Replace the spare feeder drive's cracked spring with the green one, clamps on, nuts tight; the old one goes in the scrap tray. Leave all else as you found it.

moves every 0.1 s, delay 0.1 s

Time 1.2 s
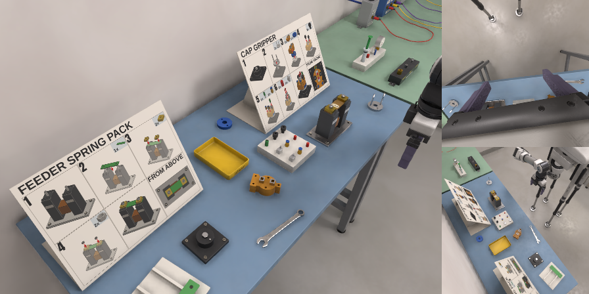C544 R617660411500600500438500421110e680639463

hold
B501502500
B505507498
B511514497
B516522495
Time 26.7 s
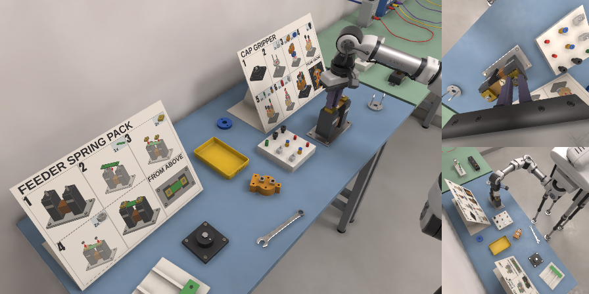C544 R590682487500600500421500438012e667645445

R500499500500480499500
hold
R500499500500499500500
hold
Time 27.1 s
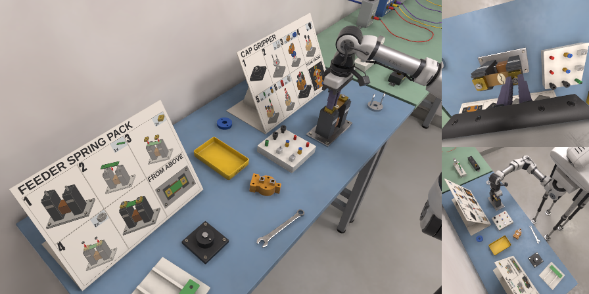C544 R590682487500600500434500425012e666645445

hold
R501499500500500500514
R501499500500500500508
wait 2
R500500500
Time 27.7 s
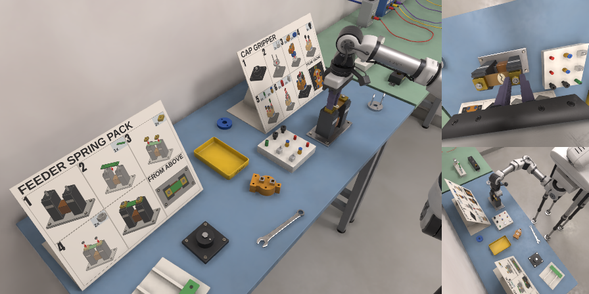C544 R590682487500600500434500425020e667645445

hold
R499501500500502500500
R500500500500513500500
R500500500500526500500
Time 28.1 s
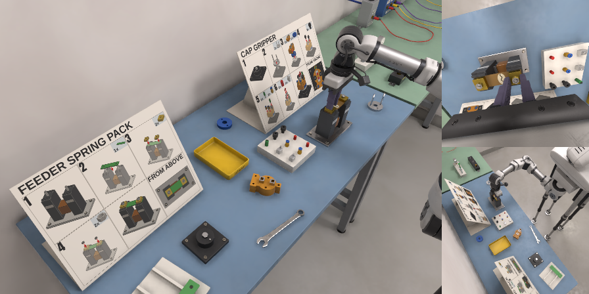C544 R590682487500600500426500433020e666645445

R500500500500542500500
R500500500500553500500
R500500500500558500500
R500500500500559500500
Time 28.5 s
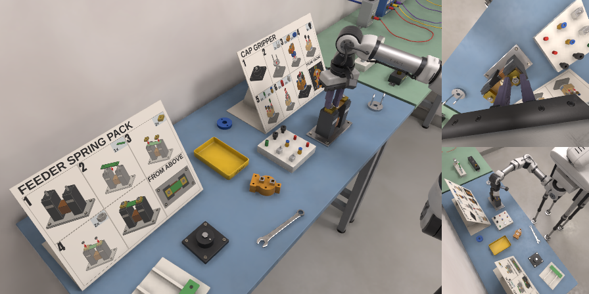C544 R590682487500600500401500489020e667641443

R500500500500560500500e500483493
R500500500500560500500
R500499500500560500500e499490496
R500500500500559501500e500497499
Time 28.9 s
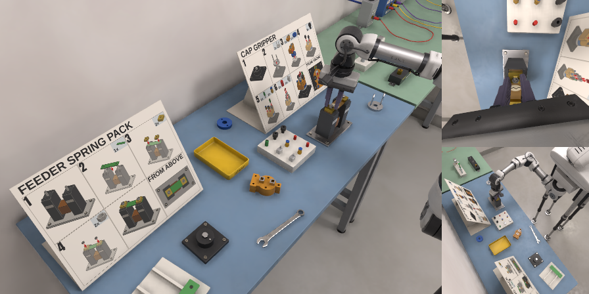C544 R590682487501600500432500573020e666635441

R500500500500559501500
R500500500500559500500e500500500
R500499500500560500500
R500500500499560500500e500503501
